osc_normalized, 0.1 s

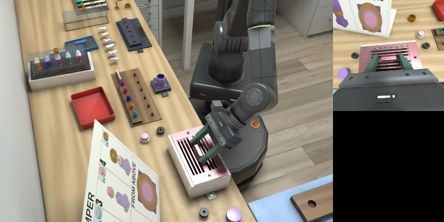R 616 -22 85, 38 -58 -72, -84 -55 0, 56. Camera 1238 26 932, -65 -15 -74, -24 97 1

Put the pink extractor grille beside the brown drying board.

[0.000, 0.000, 0.000, 0.000, 0.000, 0.000, 0.39]
